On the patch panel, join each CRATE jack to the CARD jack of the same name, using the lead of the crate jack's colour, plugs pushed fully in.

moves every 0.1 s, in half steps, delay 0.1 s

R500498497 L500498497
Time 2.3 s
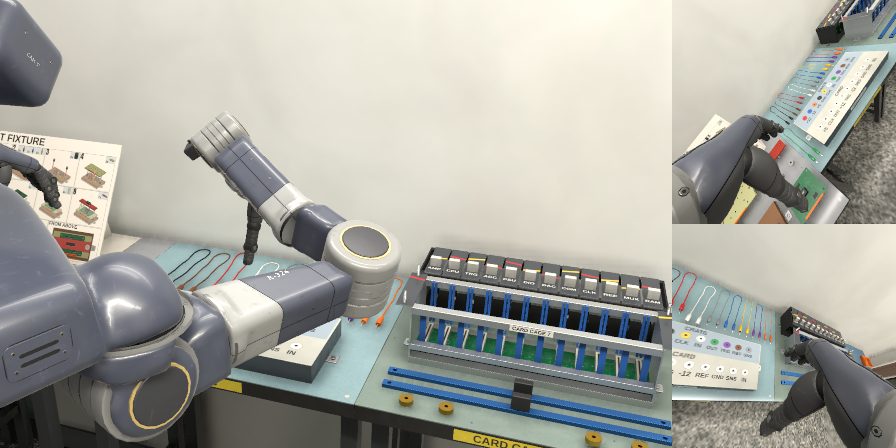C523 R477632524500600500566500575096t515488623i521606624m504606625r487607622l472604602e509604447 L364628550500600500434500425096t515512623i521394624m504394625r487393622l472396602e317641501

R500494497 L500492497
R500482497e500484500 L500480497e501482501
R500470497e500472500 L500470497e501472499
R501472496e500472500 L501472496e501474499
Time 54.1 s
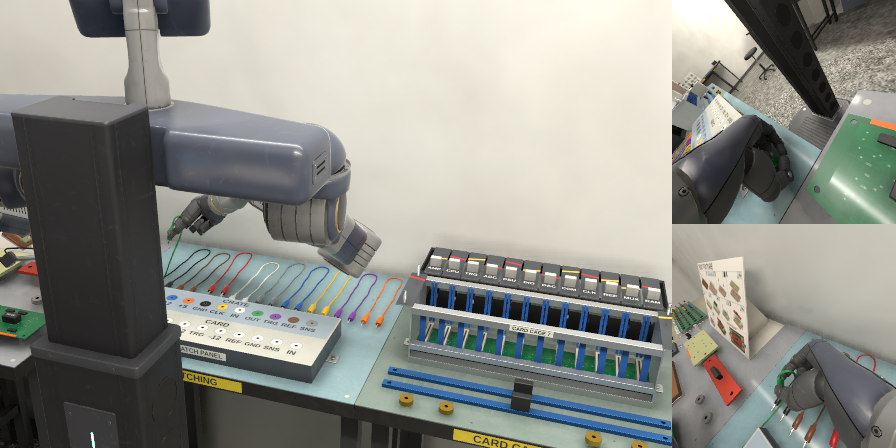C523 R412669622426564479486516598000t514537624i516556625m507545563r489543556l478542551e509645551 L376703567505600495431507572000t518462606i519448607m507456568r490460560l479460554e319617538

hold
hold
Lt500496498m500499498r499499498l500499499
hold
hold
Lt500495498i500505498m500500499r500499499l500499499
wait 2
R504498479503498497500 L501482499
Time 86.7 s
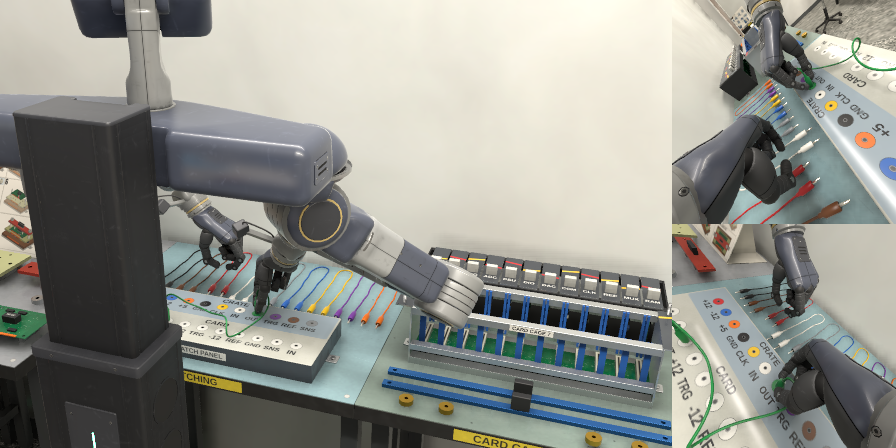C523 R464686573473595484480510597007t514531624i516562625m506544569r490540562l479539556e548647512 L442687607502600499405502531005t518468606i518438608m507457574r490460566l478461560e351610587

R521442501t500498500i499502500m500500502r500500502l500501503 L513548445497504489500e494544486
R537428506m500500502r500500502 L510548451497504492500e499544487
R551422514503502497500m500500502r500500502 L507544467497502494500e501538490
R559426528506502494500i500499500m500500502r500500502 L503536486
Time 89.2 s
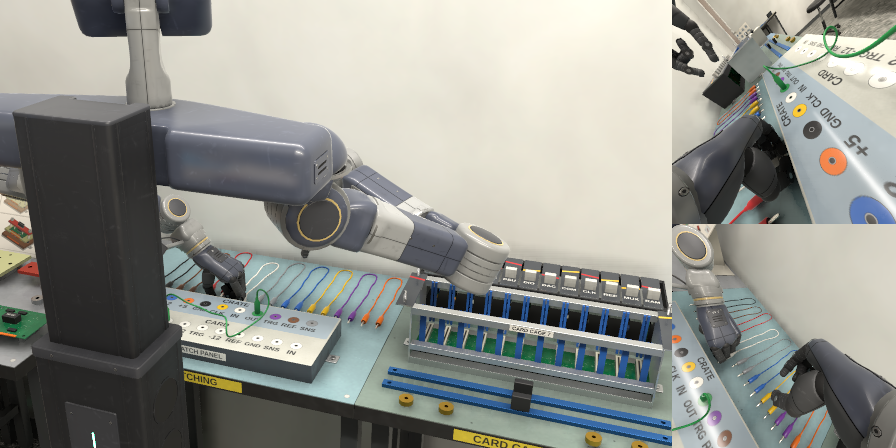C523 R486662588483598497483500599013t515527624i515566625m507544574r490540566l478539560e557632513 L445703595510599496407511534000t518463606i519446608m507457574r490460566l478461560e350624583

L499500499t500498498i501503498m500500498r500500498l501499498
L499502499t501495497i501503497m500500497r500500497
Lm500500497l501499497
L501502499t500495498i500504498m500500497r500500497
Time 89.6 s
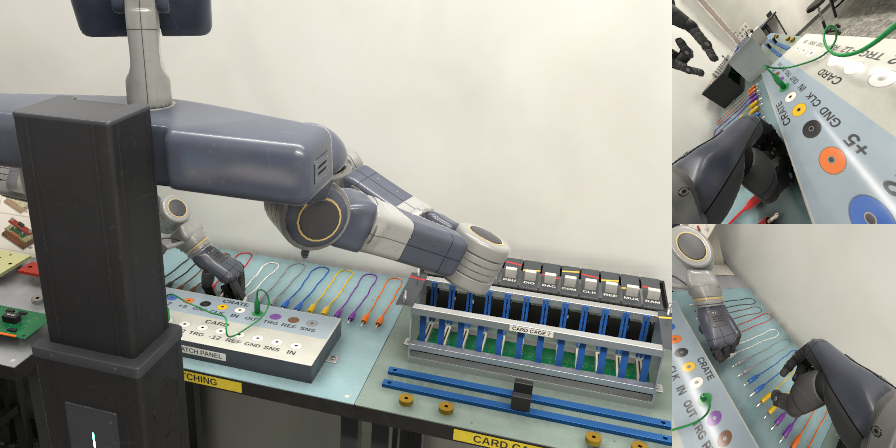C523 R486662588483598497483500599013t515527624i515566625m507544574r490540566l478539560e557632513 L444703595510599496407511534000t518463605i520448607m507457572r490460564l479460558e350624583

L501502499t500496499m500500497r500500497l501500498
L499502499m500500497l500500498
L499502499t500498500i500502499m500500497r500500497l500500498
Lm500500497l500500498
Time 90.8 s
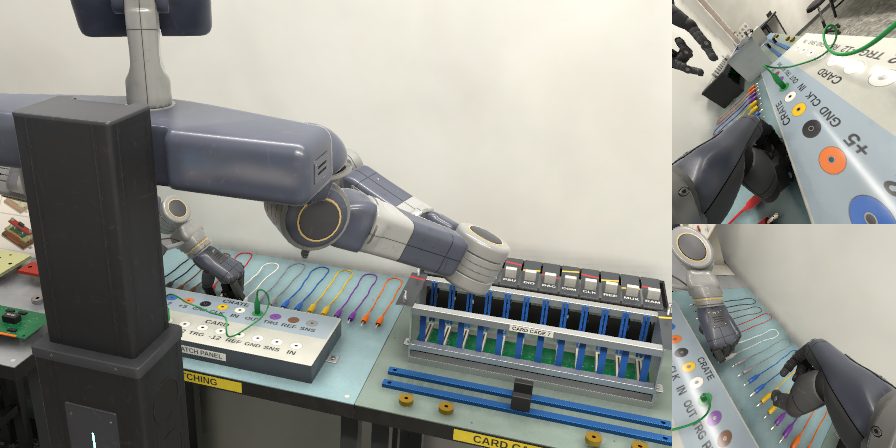C523 R486662588483598497483500599013t515527624i515566625m507544574r490540566l478539560e557632513 L444703595510599496407511534000t518462605i519448607m507456566r490459559l478459553e350625583

hold
Li500503499m500500501r500499501l500500501
Lm500500502
hold
Ll501501501
Li501503498
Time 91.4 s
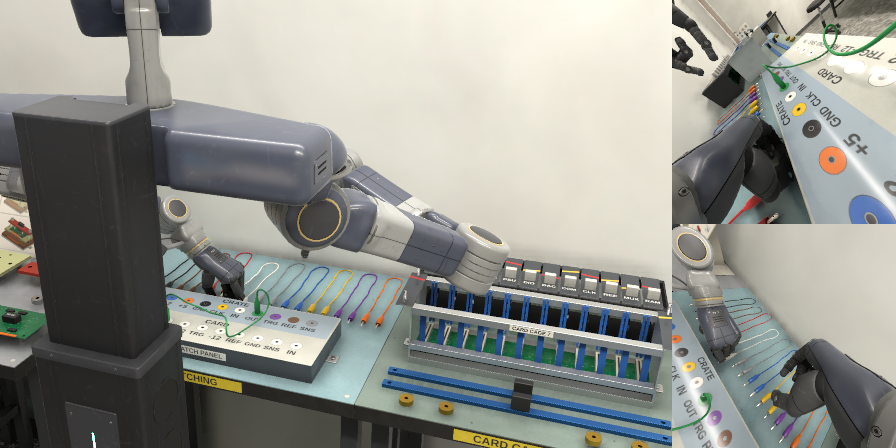C523 R486662588483598497483500599013t515527624i515566625m507544574r490540566l478539560e557632513 L445703595510599496407511534000t518462605i519448607m507456567r490458560l478459554e350625583

hold
L500498497
L500484497
L499464499
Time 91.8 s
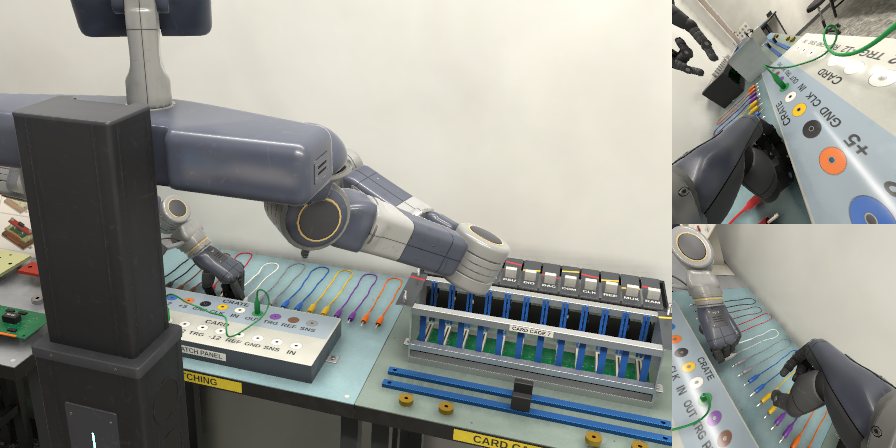C523 R486662588483598497483500599013t515527624i515566625m507544574r490540566l478539560e557632513 L445703595510599496406511534000t518462606i520449607m507456567r490458560l479460555e350625583

L501446499501502499500
L504440499504504499500e494460508
L513448504511512500500
L524460510518522499500
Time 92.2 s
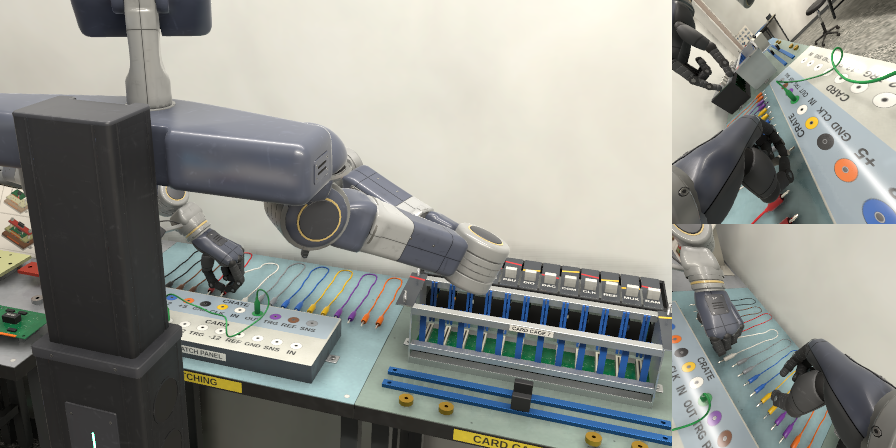C523 R486662588483598497483500599013t515527624i515566625m507544574r490540566l478539560e557632513 L445691596510599498407510536000t518462606i520449607m507456567r490458560l479460555e349618584

L528470514521526499500
L530474516523526497500
L528478514523526494500
L527480513523526492500
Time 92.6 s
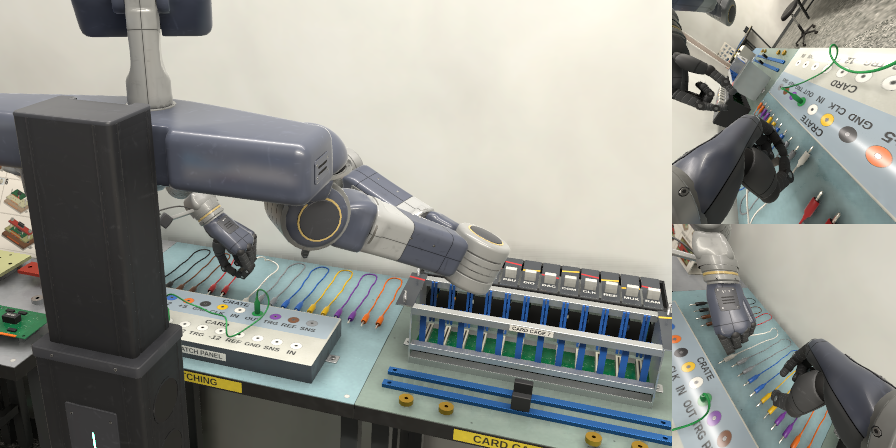C523 R486662589483598497483500599013t515527624i515566625m507544574r490540566l478539560e557632513 L452685600513598512416504555000t518462606i520449607m507456567r490458560l479460555e354614588

L525482514523524489500e513502507
R500500500 L524484513521524485500t501496499i500503499e510506504
R501500507497502506500 L524486513520524483500e504520499
R504502516496502513500 L523488511518524482500
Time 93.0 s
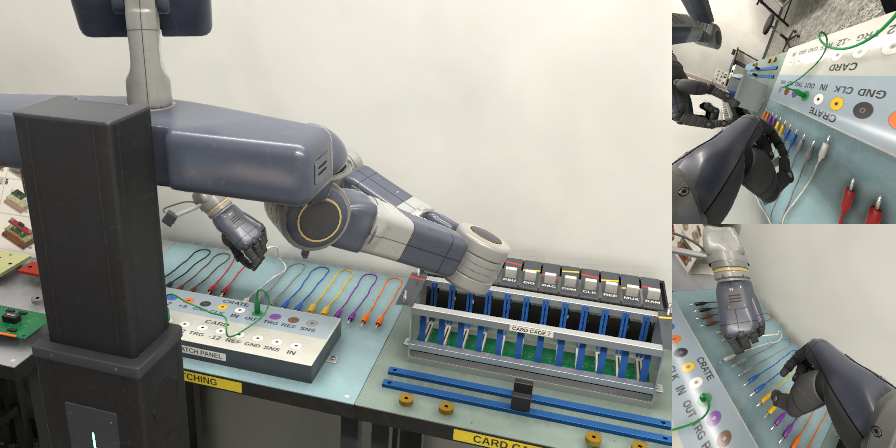C523 R486662589482598497483500599013t515527624i515566625m507544574r490540566l478539560e557632513 L458681603526593525428501570000t518462606i519448608m507456567r490458560l479460555e356614590

R507504527493502521500 L521488513518522479500t501496498i501505497
R508502537489504528500 L521490513517522477500t501495498i501506497m500500499r500500499l500499499
R510504541489506531500e489514508 L523494511516522479500
R510504544489506531500 L523494511516522479500t500493497i501507496m500500498r500499498l500499498
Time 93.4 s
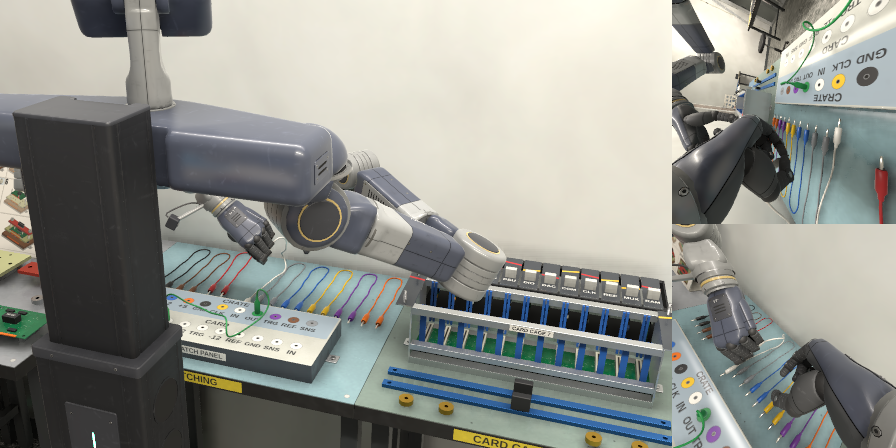C523 R487663595465593491485504599013t515527624i515566625m507544574r490540566l478539560e556635513 L463679607545584530442502581000t518462606i519449608m507456567r490458560l479459554e357622588

R510506544487504532500 L521494513516522476500
R510506544489504534500 L521496513514522475500t501492496i502508495m500500497r500499498l500499498
R508508542489504534500 L520498511513520476500
R506512542487506532500 L518498510513520479500e518528496
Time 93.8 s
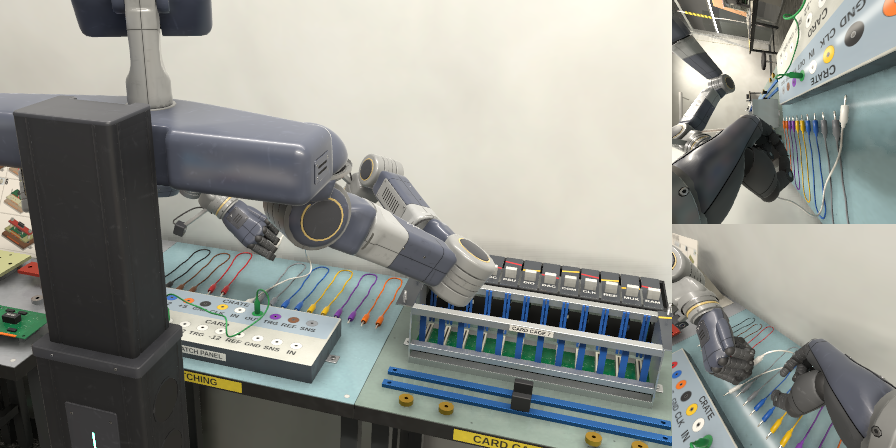C523 R489664605443581484487510599013t515527624i515566625m507544575r490540566l478539560e552639517 L469677610564571530456501590000t518462606i519449608m507456565r490457558l478458552e359632585

R496520538489506531500 L514498506511516483500e516518499
R486528534491504525500 L510498504507510487500m500499499r499500499l500500499
R472534520496502516500
R459536504497502506500
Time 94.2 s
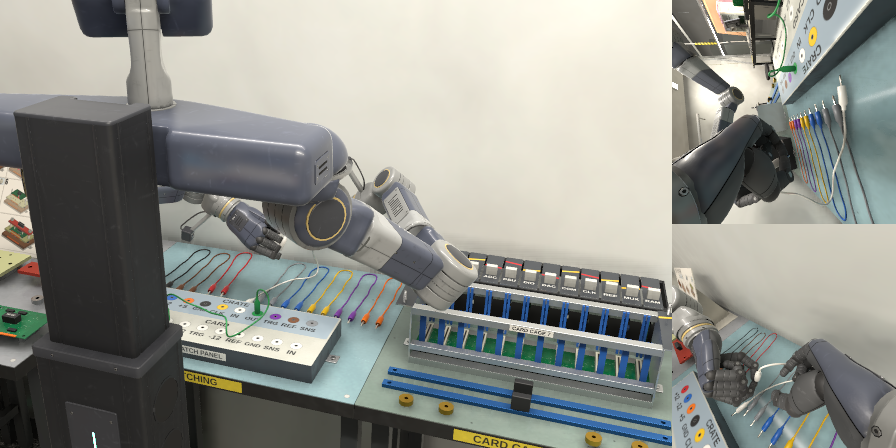C523 R487669614427565480487515598013t515527624i515566625m507544575r490540566l478539560e546644522 L473677611574561527466500594000t518462606i519449608m507455563r490457557l478458551e362637584

R456520496e490506507
R460498494e497496508
R467486496e497494511
R472486497e497496511
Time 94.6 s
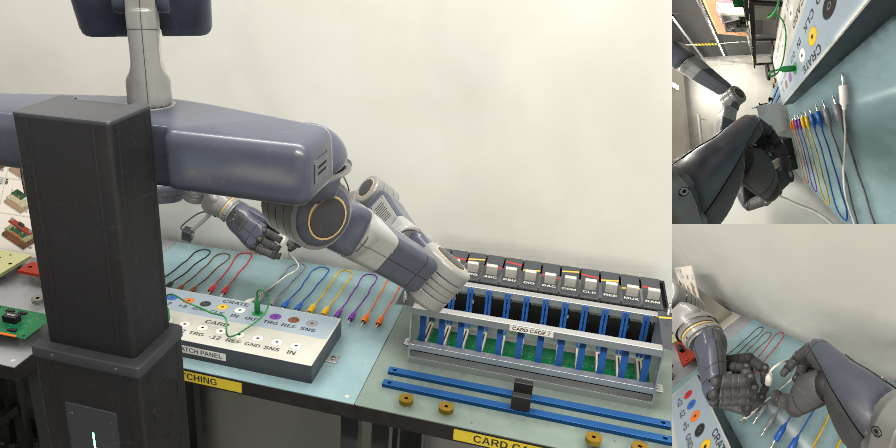C523 R478672613426564480487516598013t515527624i515566625m507544575r490540566l478539560e544646524 L472677611574561527466500594000t518462607i519449608m507455563r490457556l478458551e363637584

R484490499
hold
hold
hold
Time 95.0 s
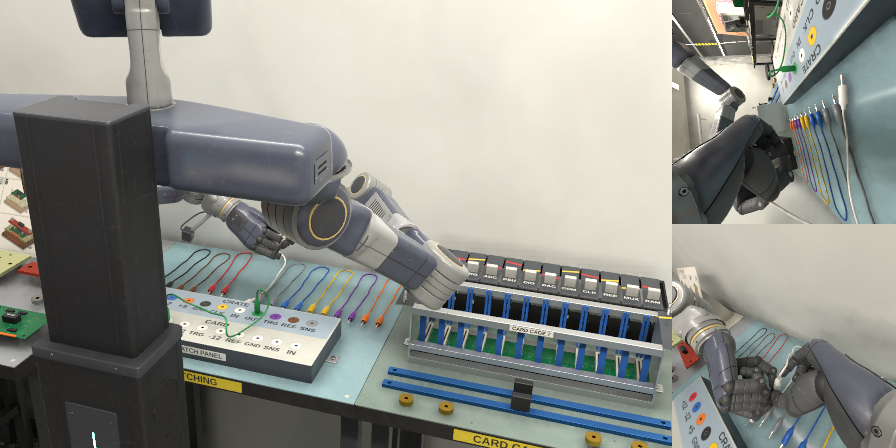C523 R475670613426564480487516598013t515527624i515566625m507544575r490540566l478539560e543645525 L472677611574561527466500594000t518462607i519449608m507455563r490457556l478458551e363637584

hold
hold
R497498497
R496496496
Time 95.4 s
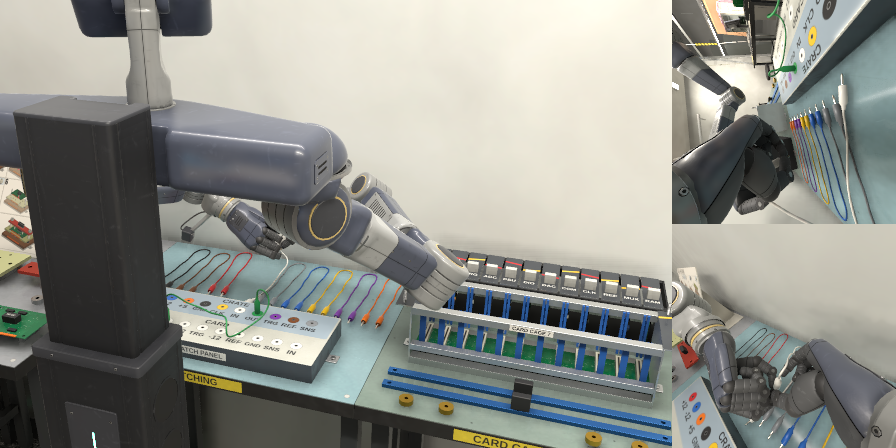C523 R475670613426564480487516598013t515527624i515566625m507544575r490540566l478539560e543645525 L472677611574561527466500594000t518462607i519449608m507455563r490457556l478458551e363637584

hold
hold
hold
hold
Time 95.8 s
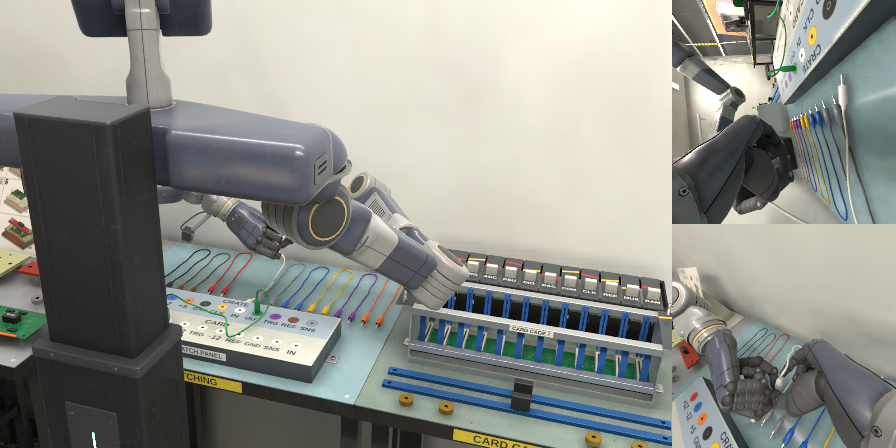C523 R475670613426564480487516598013t515527624i515566625m507544575r490540566l478539560e543645525 L472677611574561527466500594000t518462607i519449608m507455563r490457556l478458551e363637584

hold
hold
hold
hold
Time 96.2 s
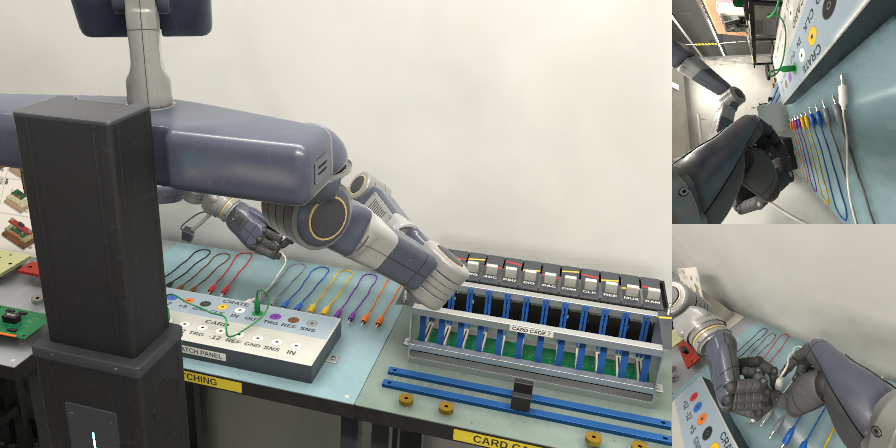C523 R475670613426564480487516598013t515527624i515566625m507544575r490540566l478539560e543645525 L472677611574561527466500594000t518462607i519449608m507455563r490457556l478458551e363637584

Rt500504500i501495500
R499498496
hold
Rt500503500i500495500
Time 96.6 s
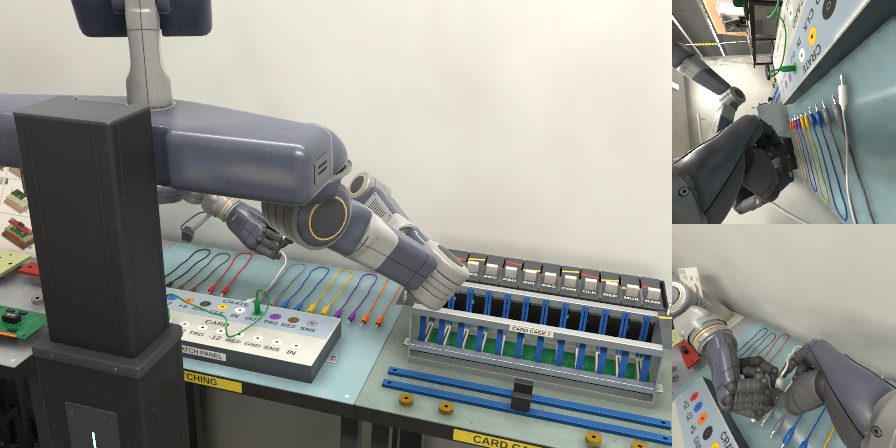C523 R475670613426564480487516598007t515530624i516562625m507544575r490540566l478539560e544645525 L472677611574561527466500594000t518462607i519449608m507455563r490457556l478458551e363637584

Rt500503500
Rt500503500
Rt499503500
Rt500504499i501494498m500500499l500500499
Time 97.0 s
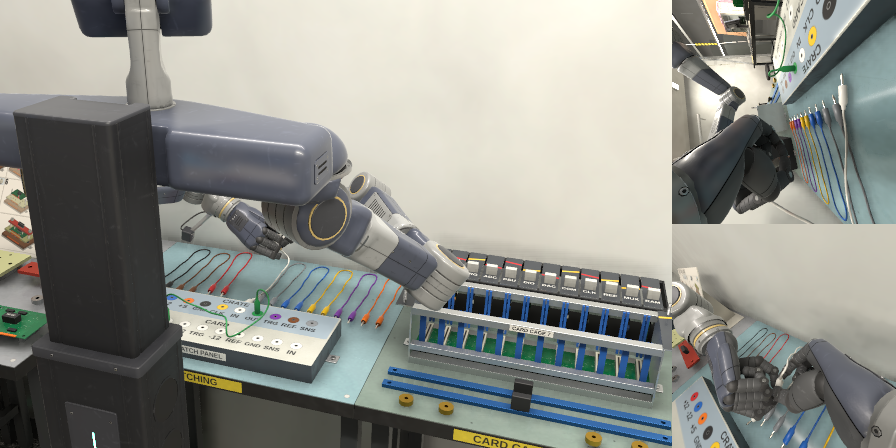C523 R475670613426564480487516598003t515534624i516559626m507544575r490540566l478539560e544645525 L472677611574561527466500594000t518462607i519449608m507455563r490457556l478458551e363637584

Rt501513496i503484495m500500497r500500498l500500498
Rt502522492i504476490r500500497l501500497
Rt503523491i505475489m500500497
Rt502522491i503478489m500500497r500500497l501501497
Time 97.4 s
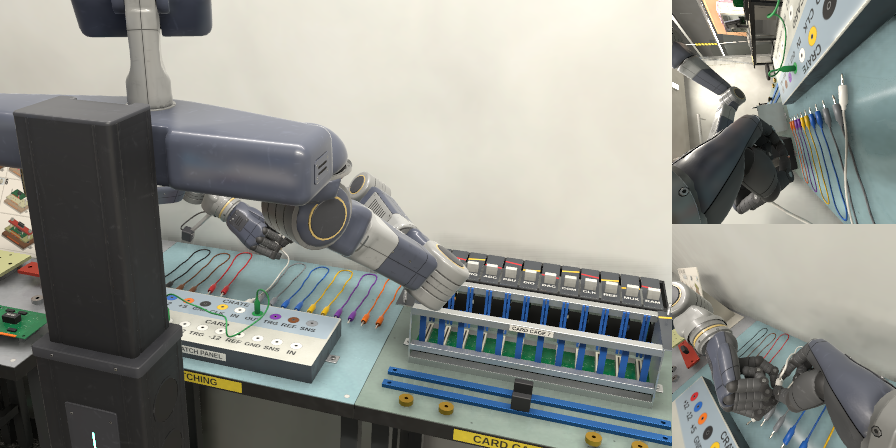C523 R475670613426564480487516598000t515535624i518555625m507544572r490540563l479539558e544645525 L472677611574561527466500594000t518462607i519449608m507455563r490457556l478458551e363637584

Rt502518493i502481492m500500497r500500497
Rt502515495i502484494m500500497l500500498
Rt502512496i502487495m500500497r500500497l500500498
Rt502510497i502489496m500500497l500500498
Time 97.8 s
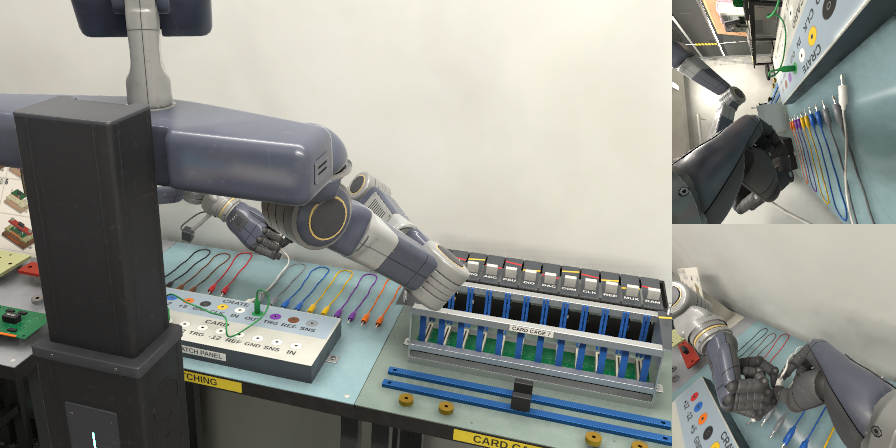C523 R475670613426564480487516598000t514535624i516556625m507544568r490540560l479540555e544645525 L472677611574561527466500594000t518462607i519449608m507455563r490457556l478458551e363637584

Rt502507498i502491497m500500497r500501497l500501498
Rt502506499i501493498m500500497l500501498
Rt501504499i500495498m500500499r499502499l500501499
Rt501504499i500495499m500500501r499501501l500500501
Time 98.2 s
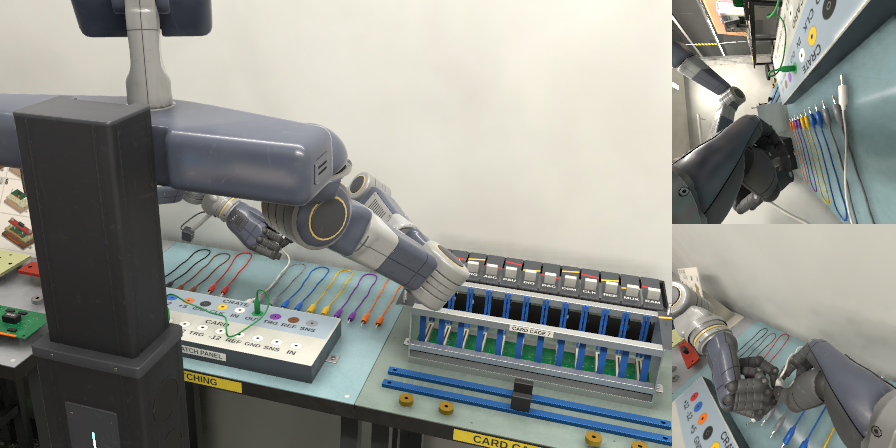C523 R475670613426564480487516598001t515534624i517556626m507544565r490541557l478541552e544645525 L472677611574561527466500594000t518462607i519449608m507455563r490457556l478458551e363637584

Rt501503499i501496499m500500503r500500503l500499502
Ri501496499m500500504l501499503
Rr500499503
R499500496t501503500i500497499m500500503r500500503l501499502
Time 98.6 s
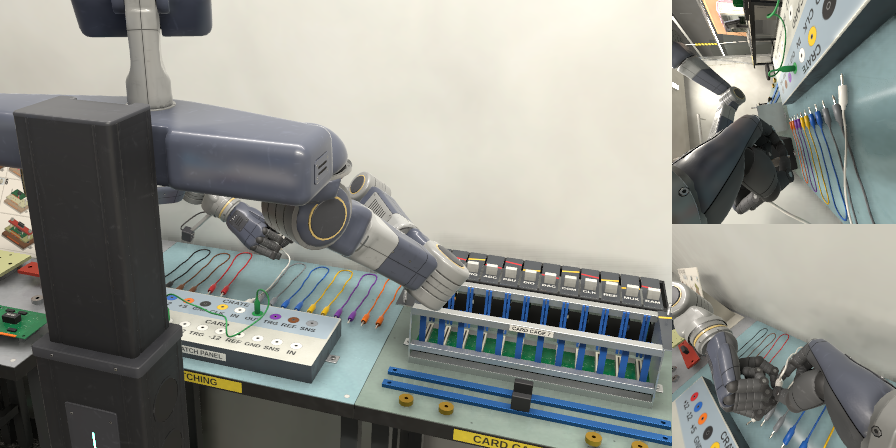C523 R475670613426564480487516598002t515534624i517556626m507544568r490541560l479540555e544645525 L472677611574561527466500594000t518462607i519449608m507455563r490457556l478458551e363637584

Rl500499502
Rm500500502r500500502
Rl500500501
Rm500500502
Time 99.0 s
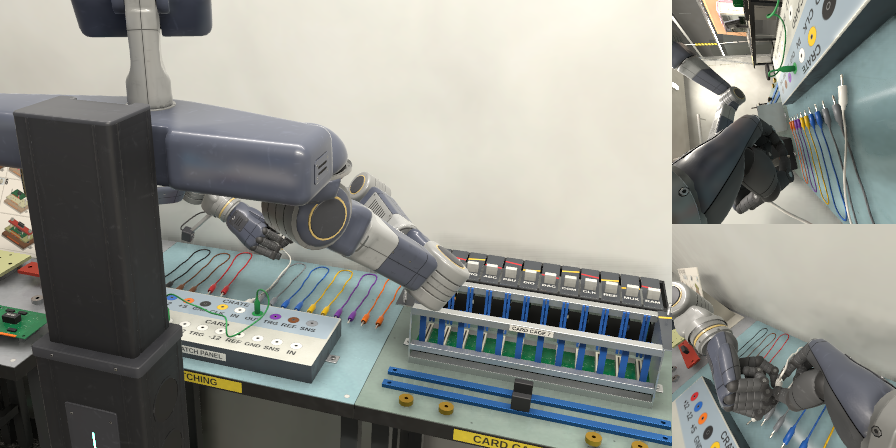C523 R475670613426564480487516598002t515534625i516557626m507544571r490541563l479539557e544645524 L472677611574561527466500594000t518462607i519449608m507455563r490457556l478458551e363637584

Rt501505499i501495499r500500501l500500501
Rt501512496i502487496m499500500r499500500l501500500
Rt502521492i503479491m500500497r500500498l500501498
Rt503527489i505473487r500500497l501501498
